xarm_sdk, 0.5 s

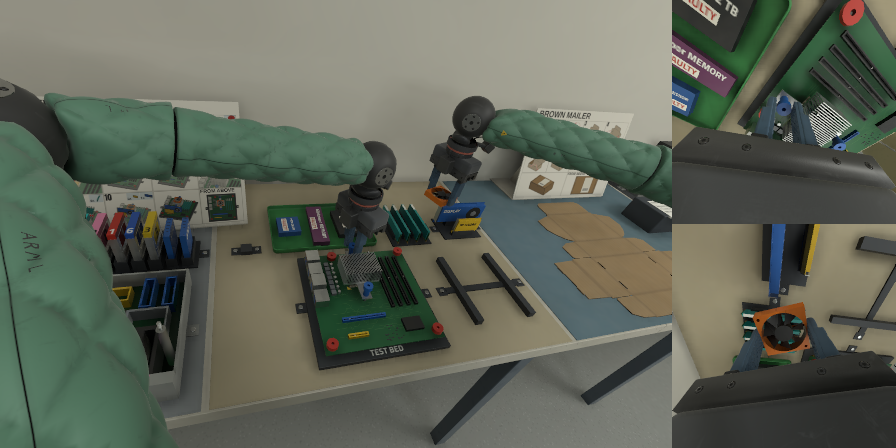R 812 -251 934, 0 0 -100, -94 -35 0, 59. L 706 13 876, 0 0 -100, -90 -43 0, 22. Base. Camera 208 247 1380, 72 -27 -64, -23 -96 14
right.set_servo_cartesian([812.2, -250.6, 933.8, 179.9, 0.0, -69.5])
right.set_gripper_position(454)
left.set_servo_cartesian([705.6, 12.8, 876.2, -179.8, 0.1, -64.7])
left.set_gripper_position(169)
base.move(0.0, 0.0, 0.0)

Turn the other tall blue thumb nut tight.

right.set_servo_cartesian([812.2, -250.7, 933.9, 179.8, -0.1, -69.5])
right.set_gripper_position(408)
left.set_servo_cartesian([705.7, 13.3, 877.4, -179.8, 0.1, -8.4])
left.set_gripper_position(198)
